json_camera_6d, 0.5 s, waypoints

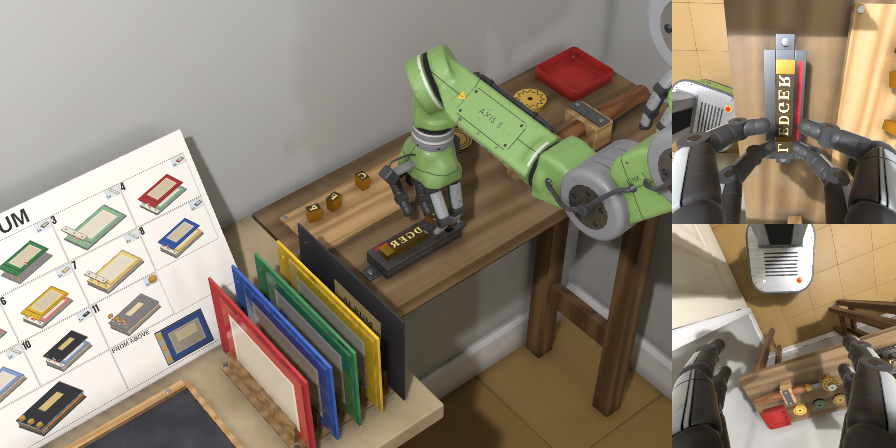R 496 -145 1518, 5 72 69, -95 24 -19, 126, tips 18 -74 147, 18 74 147, -18 74 147, -18 -74 147. L 134 -7 1676, -1 75 66, -59 -54 61, 26, tips 18 21 130, 18 -21 130, -18 -16 147, -18 16 147. Base. Camera 1210, -5 -72 -69
{"right": {"position": [0.496, -0.145, 1.518], "rotation": [0.301, 0.649, -0.699, -0.952, 0.243, -0.185], "gripper": 0.126, "thumb": [0.018, -0.074, 0.147], "index": [0.018, 0.074, 0.147], "middle": [-0.018, 0.074, 0.147], "ring": [-0.018, -0.074, 0.147]}, "left": {"position": [0.134, -0.007, 1.676], "rotation": [-0.810, 0.382, -0.444, -0.586, -0.538, 0.606], "gripper": 0.026, "thumb": [0.018, 0.021, 0.130], "index": [0.018, -0.021, 0.130], "middle": [-0.018, -0.016, 0.147], "ring": [-0.018, 0.016, 0.147]}, "base": [0.000, 0.000, 0.000]}

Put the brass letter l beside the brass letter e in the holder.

{"right": {"position": [0.496, -0.145, 1.518], "rotation": [0.301, 0.649, -0.698, -0.952, 0.243, -0.185], "gripper": 0.126, "thumb": [0.018, -0.074, 0.147], "index": [0.018, 0.074, 0.147], "middle": [-0.018, 0.074, 0.147], "ring": [-0.018, -0.074, 0.147]}, "left": {"position": [0.133, 0.001, 1.681], "rotation": [-0.810, 0.382, -0.444, -0.586, -0.538, 0.606], "gripper": 0.026, "thumb": [0.018, 0.021, 0.130], "index": [0.018, -0.021, 0.131], "middle": [-0.018, -0.002, 0.142], "ring": [-0.018, 0.002, 0.142]}, "base": [0.000, 0.000, 0.000]}
